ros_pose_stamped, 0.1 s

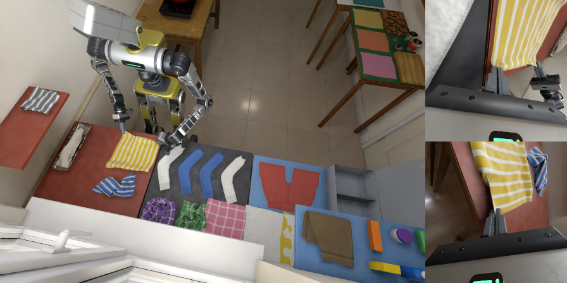R 296 -132 804, 72 27 -64, 67 -2 74, 2. L 310 111 802, -2 -67 -74, -2 -74 67, 2. Base. Camera 779 552 1980, -43 -9 -90, -24 97 2
right_pose: {position: {x: 0.2960, y: -0.1321, z: 0.8035}, orientation: {x: 0.606, y: 0.674, z: 0.375, w: 0.195}}
right_gripper: {position: 0.0019}
left_pose: {position: {x: 0.3104, y: 0.1113, z: 0.8024}, orientation: {x: 0.934, y: -0.013, z: -0.005, w: 0.357}}
left_gripper: {position: 0.0018}
base: {forward: 0.0000, left: 0.0000, turn_left: 0.000}

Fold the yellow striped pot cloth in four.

right_pose: {position: {x: 0.3030, y: -0.1319, z: 0.8105}, orientation: {x: 0.605, y: 0.673, z: 0.378, w: 0.197}}
right_gripper: {position: 0.0000}
left_pose: {position: {x: 0.3175, y: 0.1117, z: 0.8092}, orientation: {x: 0.930, y: -0.003, z: -0.009, w: 0.367}}
left_gripper: {position: 0.0000}
base: {forward: -0.0001, left: 0.0000, turn_left: 0.000}
